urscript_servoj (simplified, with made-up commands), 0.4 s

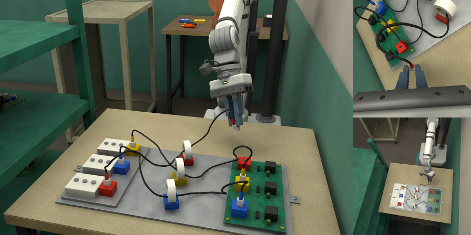R joints 2 -5 115 21 46 -163, 521 40 100, 44 24 -87, -41 -81 -43, 13. Torso joints 194. Base. Camera 1337 72 519, -87 -21 -45, -23 97 0
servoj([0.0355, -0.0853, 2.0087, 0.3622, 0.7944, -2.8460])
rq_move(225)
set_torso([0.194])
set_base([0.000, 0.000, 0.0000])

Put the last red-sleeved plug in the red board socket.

servoj([-0.0479, -0.0385, 2.0340, 0.1380, 0.5438, -2.8437])
rq_move(255)
set_base([0.000, 0.000, 0.0003])
